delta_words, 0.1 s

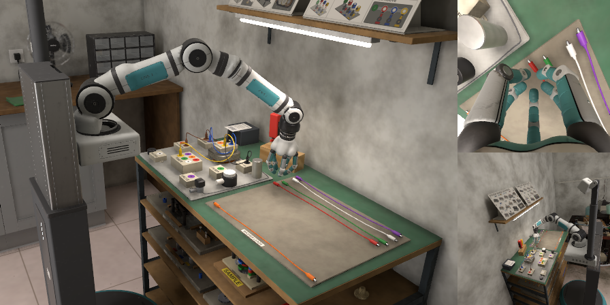R 216 739 1621, -10 98 15, 55 18 -81, 27, tips 0 -22 146, 20 -7 147, 13 17 146, -13 18 147, -20 -6 146. Base. Camera 817, 1 38 92, 100 -2 0

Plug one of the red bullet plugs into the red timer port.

R left 1 down 14 away 2 ccw 1 open 1t500500500i501499500m500500500r500500500l499499500 B500500500
